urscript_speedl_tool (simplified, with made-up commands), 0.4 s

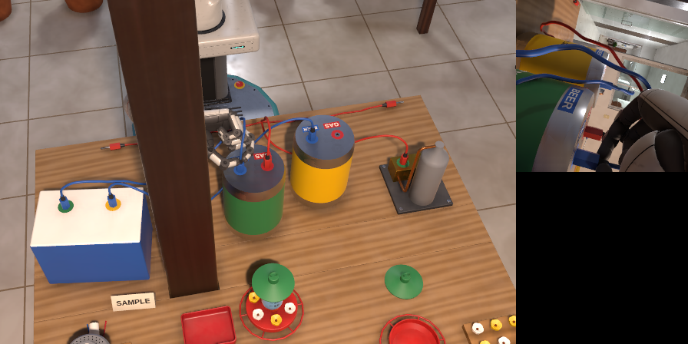R -23 1291 1012, 58 37 -73, 81 -12 58, 0, tips 21 54 153, 27 79 157, 9 62 94, -14 58 84, -30 58 76. Base. Camera 1563, 1 79 61, 100 -1 0

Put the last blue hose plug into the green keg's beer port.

speedl(in_tool([-0.041, 0.000, -0.014, 0.00, 0.00, 0.00]), a=5)
rq_move(229)
set_thumb([-0.002, -0.051, 0.014])
set_index([-0.009, 0.060, 0.013])
set_middle([0.000, 0.000, 0.018])
set_ring([0.000, -0.003, 0.015])
set_little([-0.001, -0.004, 0.014])
set_base([0.000, 0.000, 0.000])
